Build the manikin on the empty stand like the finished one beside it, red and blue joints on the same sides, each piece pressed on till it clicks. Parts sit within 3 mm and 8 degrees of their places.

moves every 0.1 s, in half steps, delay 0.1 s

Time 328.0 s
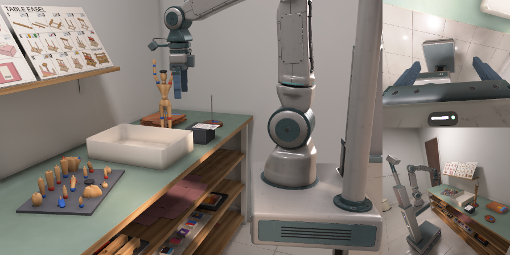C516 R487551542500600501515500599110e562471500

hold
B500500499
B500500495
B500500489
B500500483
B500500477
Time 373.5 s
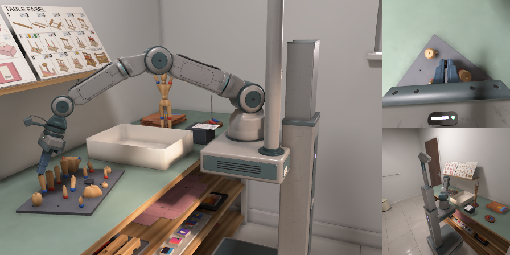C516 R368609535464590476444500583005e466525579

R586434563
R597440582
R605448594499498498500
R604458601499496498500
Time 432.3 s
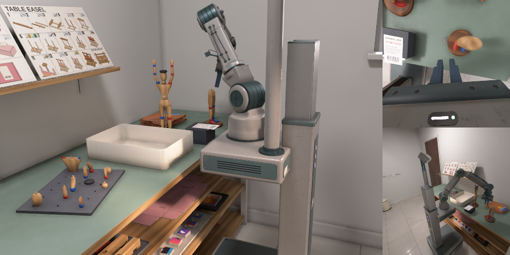C516 R528578733476597505518499598013e517492654

R435498374497496495500
R430502376497496495500
R424506379497494495500
R421508381497494495500
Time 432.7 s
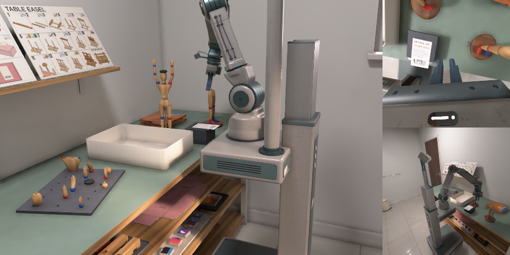C516 R514578706480598504515499599013e519479630

R420510383498494492500e545474423
R418512384499492494500
R414514386497492495506
R413516389497494495500
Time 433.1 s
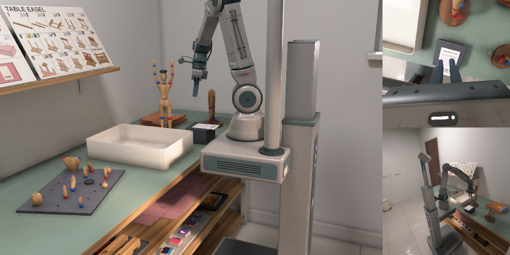C516 R497580682484599503510499600015e530473613

R412518391499494494500
R411518389499494494500
R412520391497494495500
R411522392497494495500
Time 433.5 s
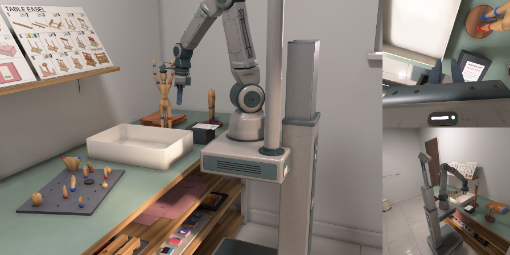C516 R478584659489599501505499600019e533472608

R411524392499494494500e442512457
R411526394500494496500e434518450
R410528395500494496500
R409530397498494496500
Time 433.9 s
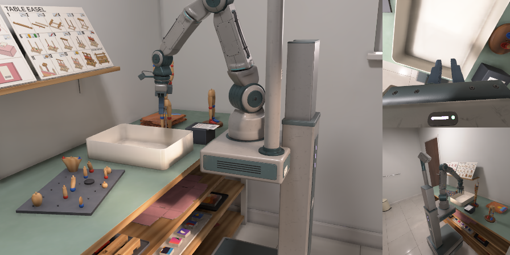C516 R459589637493600501501499600019e522475600

R409534397497494495500
R409536399499494494500
R408540400500494496500e426550438
R409544402499496498500e429558439
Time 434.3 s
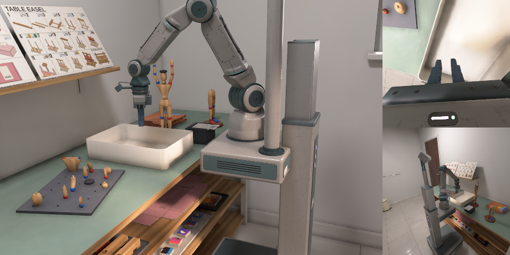C516 R440596615498600500496500600019e506482588

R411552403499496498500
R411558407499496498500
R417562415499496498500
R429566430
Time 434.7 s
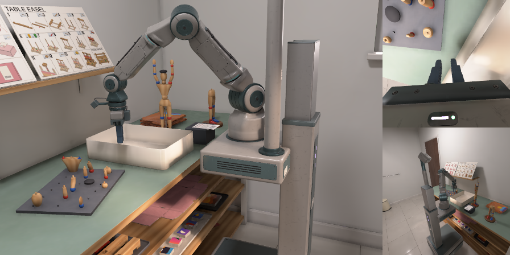C516 R421608595500600500493500600019e491495576

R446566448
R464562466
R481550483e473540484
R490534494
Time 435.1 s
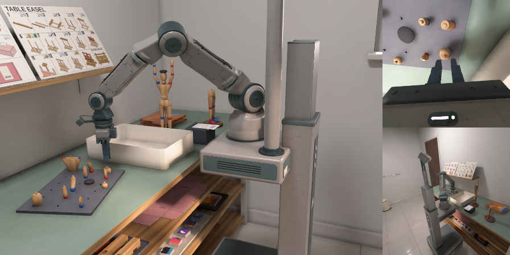C516 R411621584500600500493500600019e480508570

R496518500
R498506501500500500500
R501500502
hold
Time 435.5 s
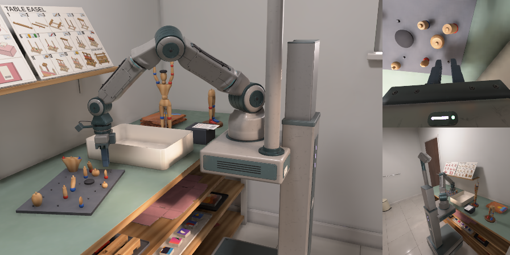C516 R410625584500600500493500600019e478512569

hold
hold
R500492500
R500484500
R497470499499504503500
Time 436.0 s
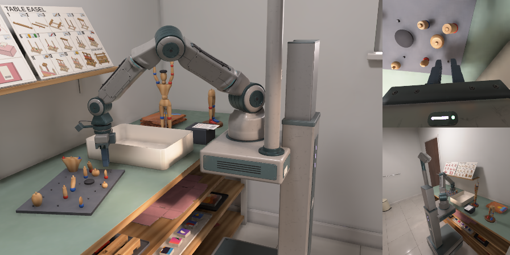C516 R410624584500600500493500600019e478512569

R494462496500508504500
R494462496500516509500
R489468496501524515500
R485472496501534520500
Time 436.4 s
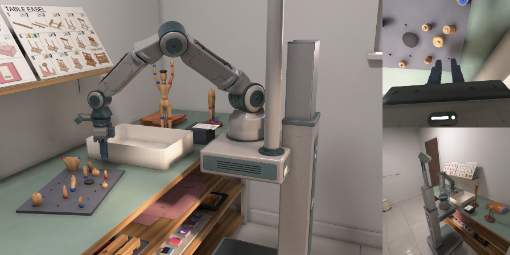C516 R409617583497600500499500600019e482508569

R480472492502542523500
R474482488506546526500
R472494487509546527500
R473510491512546525500
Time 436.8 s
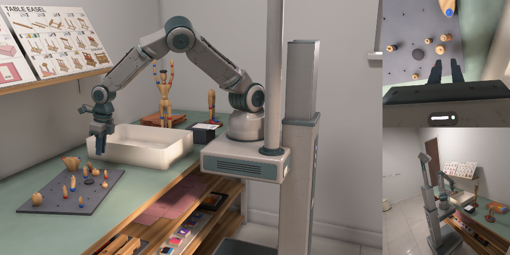C516 R405612582481598505527500596019e487505563

R478522495513546523500
R485526496512540521500e514558422
R491526500510532517500e512558432
R494530501508522512500
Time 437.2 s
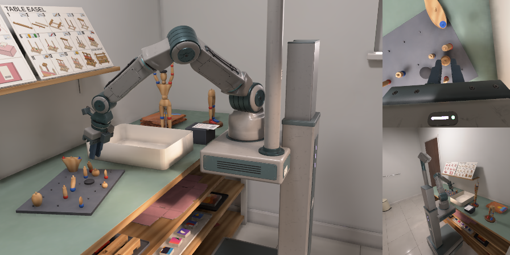C516 R401616580469593521556500583019e490514548

R494536501505514506500
R496534502
R500522500
R502510499
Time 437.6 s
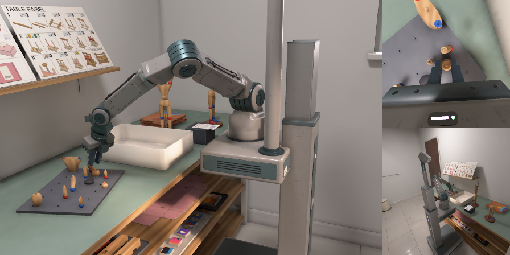C516 R400622580467590529566500575019e490523541

hold
hold
hold
R500512500
R500522500
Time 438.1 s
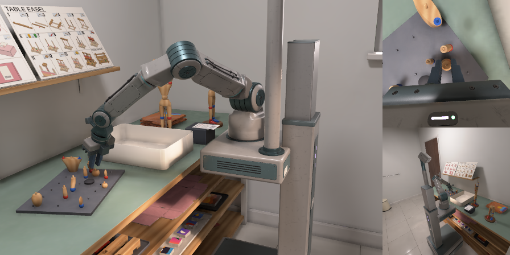C516 R400624580467590529565500576019e490524541

R500518500
R500506500500500500482
hold
hold
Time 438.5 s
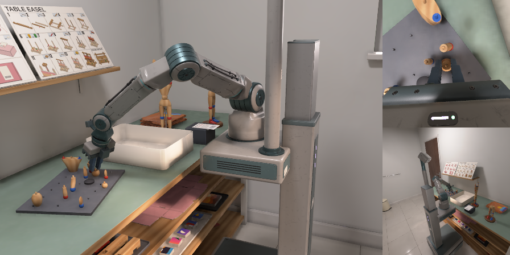C516 R400627580467590529565500576010e489525541

hold
hold
R500492500
R501480502
R503460507
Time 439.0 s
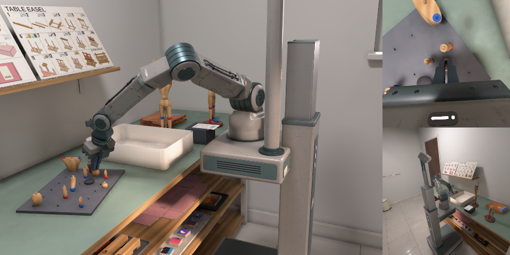C516 R400626580467590528565500576005e489525541

R511446514
R527432529
R543424548
R560420569500502500500
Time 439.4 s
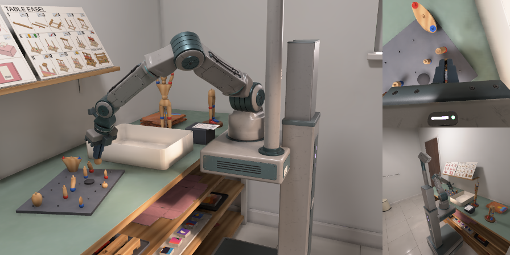C516 R404614584467590528565500576005e493517543

R573426583500504500500
R582434592500504500500e552422544
R584440597502504499500e552430548
R586446601502506499500e551434555
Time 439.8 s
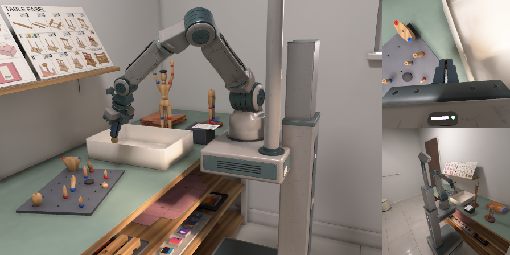C516 R419599602467590529567501574005e503499552

R587452602502506499500e551438560
R586456605500506500500e550442563
R586458605500506500500e551448564
R589460606502508499500
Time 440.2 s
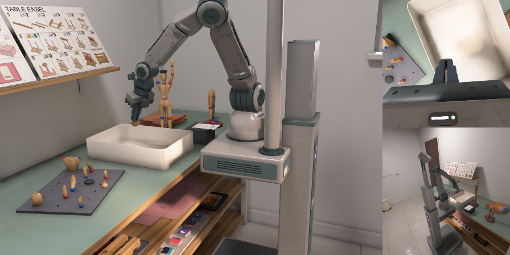C516 R437589623468590530569501572005e514486565

R589464606502508499500
R587466607502508499500
R586468610500506500500
R586470610500506500500
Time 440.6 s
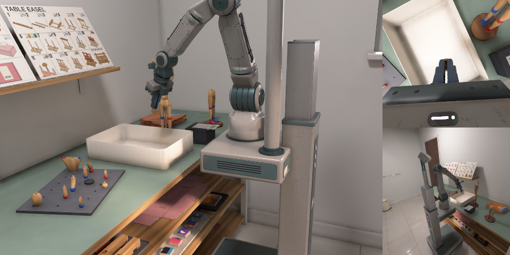C516 R456582645470590532573500568005e526476579

R586472610502508499500
R586472610502508499500
R584472611502508499500
R586476614502506499500
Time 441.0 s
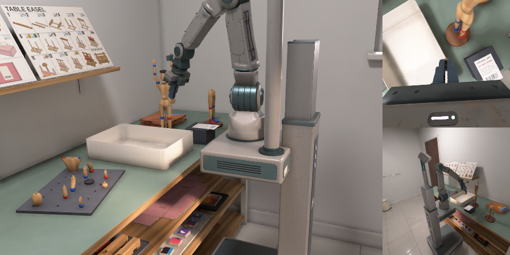C516 R474576668471590533576501565005e536472592

R584478615502506499500
R584480615502508499500
R582480616502508499500
R580484617500506500500
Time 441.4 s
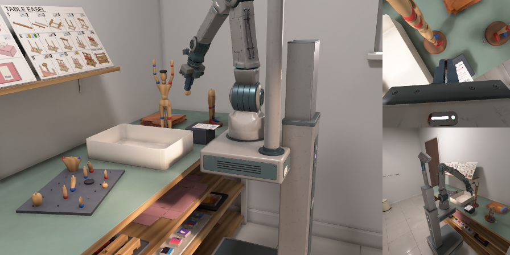C516 R492572692473590534579500561005e541471605

R579486618500506500500
R579490619500506500500e572518594
R575492619502506499500e577526596
R570496622
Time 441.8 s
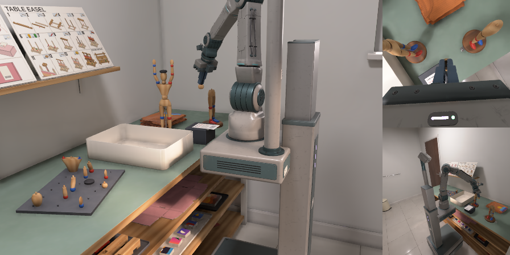C516 R509570717475590535581501558005e553473623

R563500623502504499500
R551508615e560552593
R537512604e553556588
R519516586e535552574
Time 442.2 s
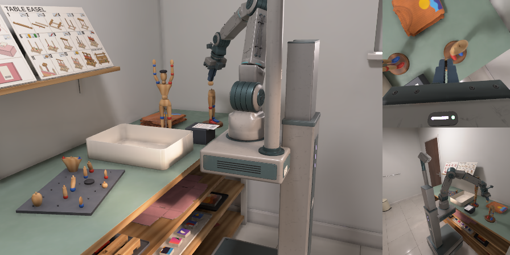C516 R522571741476590536583500556005e567482644

R503518565e520544561
R493516541e511532541
R493512523e502518523
R493506508
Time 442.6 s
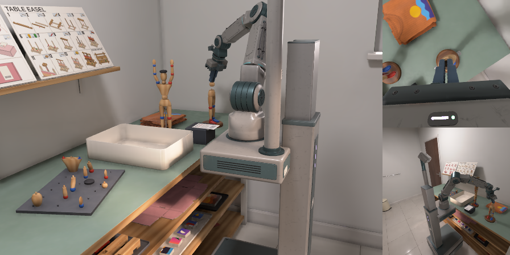C516 R523575754476590536583500556005e573492657

hold
hold
hold
R500504500499500503500
R502510499
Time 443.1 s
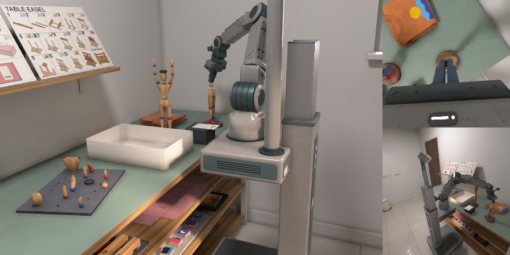C516 R522575754476590536583500556005e573492659

R502514499
R500516500
R498516501
R500516500
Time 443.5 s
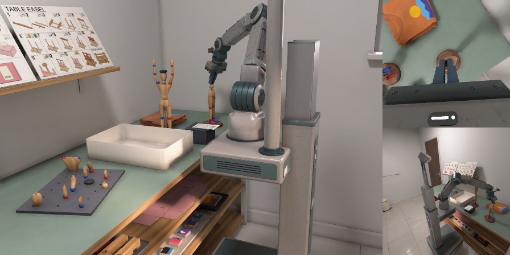C516 R522578754475590536583501556005e574494660

R500520500
R500524500
R500526500
R500522500
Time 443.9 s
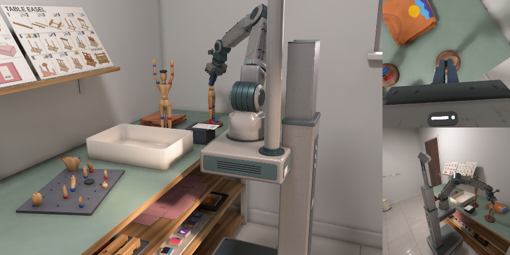C516 R522580754475589537583500556005e574494660

R500514500
R500504500
R500502500
hold
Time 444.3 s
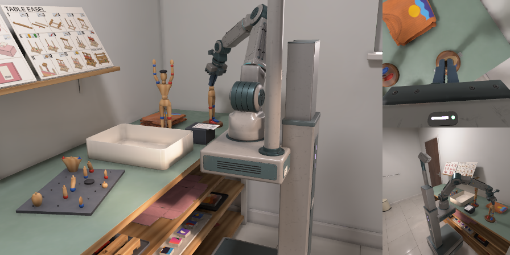C516 R522580754475590537583501556005e574494660

hold
R500500500499500498510
R500498500499500498508
R501494497
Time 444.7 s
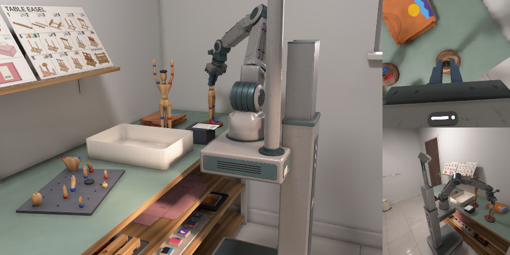C516 R522580754475590536583500556014e574494660

R505486491
R509470478
R514456464
R511442444
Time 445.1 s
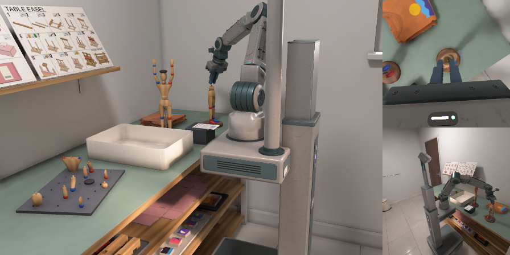C516 R524575751475590536583500556013e574492657

R501436424
R484436401500502500500e473440398
R466444388e454438385
R448460387498502501500e437446388
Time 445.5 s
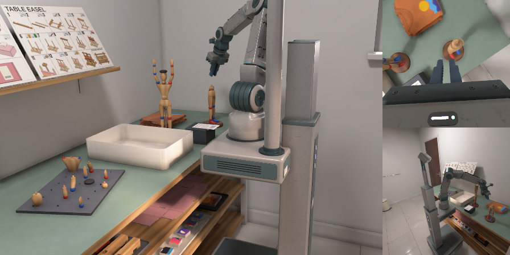C516 R523562734476590537583500555013e573482640

R440474393
R445488413e414470408
R458496436497502499500e385480418
R465504455e361492427
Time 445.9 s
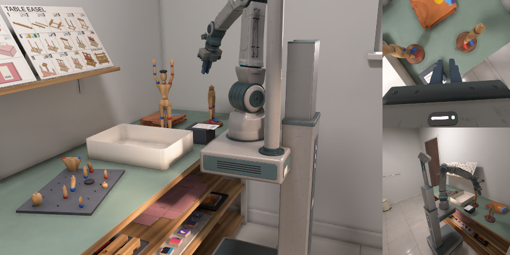C516 R512557714476590536584500555013e557472618

R466502461e373504434
R468500460501502502500e408510442
R458498449
R437504424500502500500
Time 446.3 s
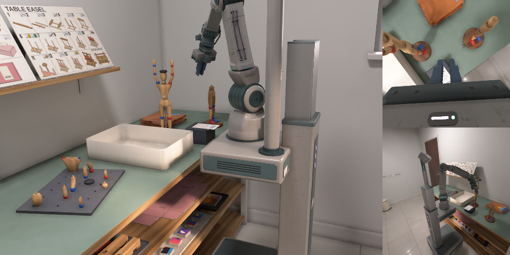C516 R504557705476590537585501553013e532472604

R414510404500504500500
R404516397500506500500
R403520400500506500506
R403526404
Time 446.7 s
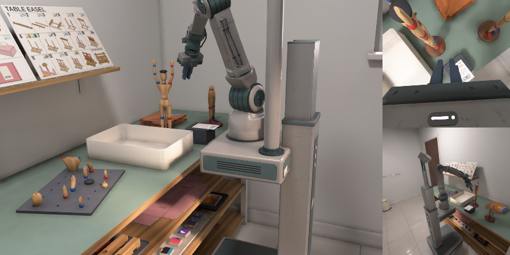C516 R487560686478590538586500551013e517478584

R400528404500504500500
R401530405
R400532408498504501500
R399536409498504501500
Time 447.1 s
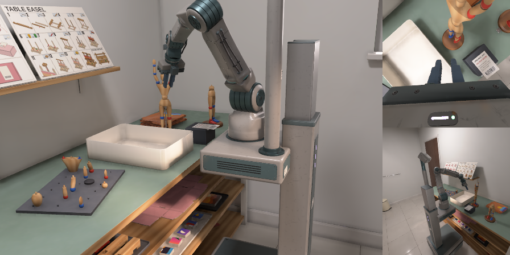C516 R466566666479590539588500548019e508489565

R398538412500504500500
R398540412500504500500e464566439
R399542413498504501500e465568446
R397544414498504501500e467570454
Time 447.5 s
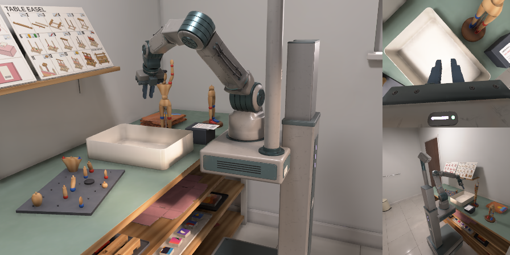C516 R444574647481590539589500545019e501502551

R398544416500504500500e468570462
R397546419500504500500e467570467
R397548419e464570475
R396550421499504503500e463572482
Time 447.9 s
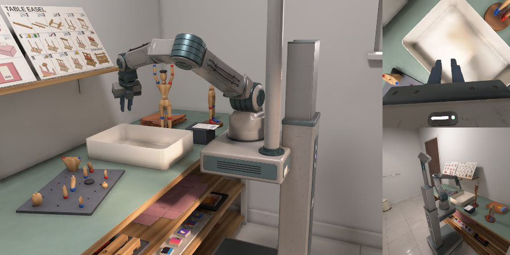C516 R422583629482590540591499542019e493517543

R398552421e462572490
R396554421498502501500e460572499
R397556423500502500500e455572508
R398558427500502500500e453570518
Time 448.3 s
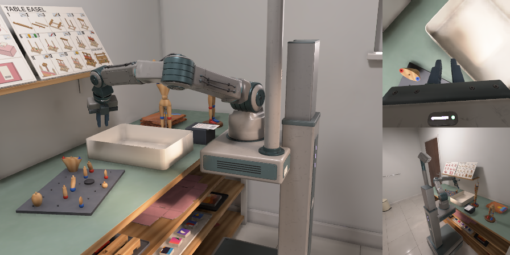C516 R401595612483590540592500539019e485533540

R402558430e456570523
R412558438
R427554449499500503500
R444548462
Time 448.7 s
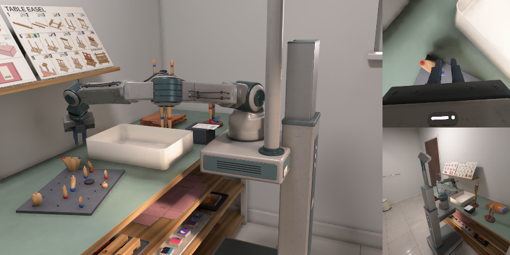C516 R381608598484590541592499538019e475548545

R460538477
R477526489
R489516496
R497506499
